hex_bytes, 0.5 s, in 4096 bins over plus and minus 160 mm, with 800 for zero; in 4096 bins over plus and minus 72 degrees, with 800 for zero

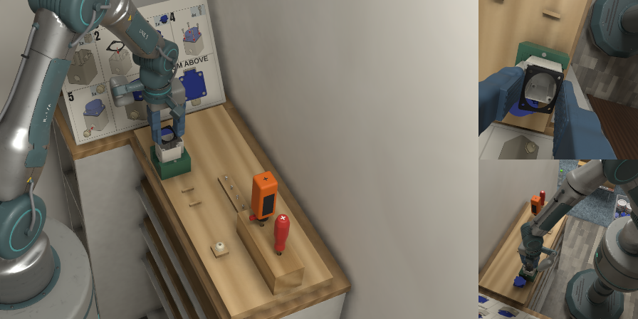R -130 1350 1302, 0 100 -1, -90 0 -43, 37. Base. Camera 1503, 3 74 67, 100 -4 0

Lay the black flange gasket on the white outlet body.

7BC80988980A80180096B800800800
